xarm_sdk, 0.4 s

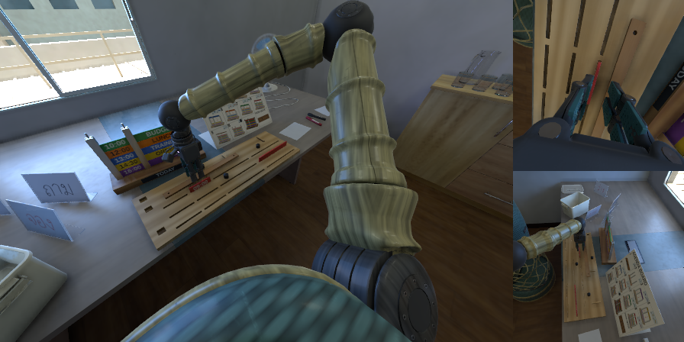R 632 -136 87, 1 0 -100, 99 11 1, 28. Camera 116 -50 546, 58 -43 -69, -59 -81 0
arm.set_servo_cartesian([631.7, -135.9, 87.2, 179.5, -0.1, 96.5])
arm.set_gripper_position(212)

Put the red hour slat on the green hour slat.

arm.set_servo_cartesian([622.2, -138.7, 43.2, 179.9, 0.3, 96.8])
